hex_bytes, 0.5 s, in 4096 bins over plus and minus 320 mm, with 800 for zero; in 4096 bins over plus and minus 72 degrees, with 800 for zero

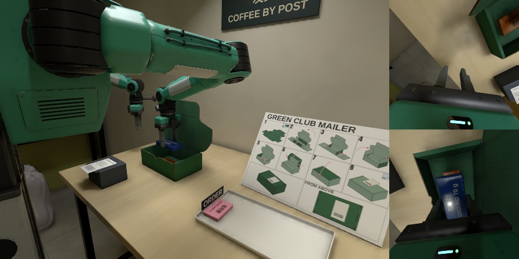R -118 315 907, 0 100 -1, 71 1 71, 58. L -297 289 1091, 0 100 0, 2 0 -100, 30. Base. Camera 436, 0 27 96, 100 1 0

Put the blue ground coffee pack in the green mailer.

7F87FF99880080080082F800800800800800800B93800800800
